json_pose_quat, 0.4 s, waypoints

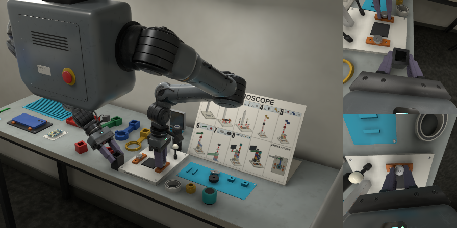R 317 -44 39, 0 0 -100, -99 -15 0, 23. L 250 122 44, -3 -79 -62, -100 4 0, 40. Base. Camera -789 -844 914, 74 50 -44, 55 -83 -2
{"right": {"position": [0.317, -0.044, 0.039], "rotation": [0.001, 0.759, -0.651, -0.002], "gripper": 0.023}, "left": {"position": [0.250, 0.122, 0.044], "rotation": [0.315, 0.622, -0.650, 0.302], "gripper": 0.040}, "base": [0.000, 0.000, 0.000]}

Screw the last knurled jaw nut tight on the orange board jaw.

{"right": {"position": [0.322, -0.046, 0.038], "rotation": [0.000, 0.398, -0.917, -0.002], "gripper": 0.011}, "left": {"gripper": 0.029}}
